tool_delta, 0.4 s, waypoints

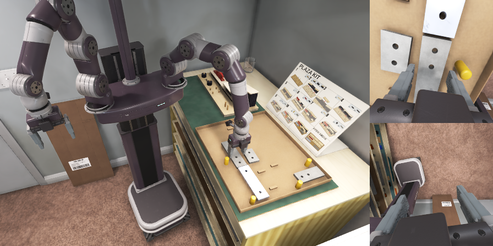R -470 568 564, 0 100 0, -88 0 -47, 94. L 240 860 740, 0 100 0, -95 0 -32, 63. Base. Camera 919, -1 66 75, 100 2 0

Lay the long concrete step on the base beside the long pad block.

R500500500500500500500 L497500531 B500500500
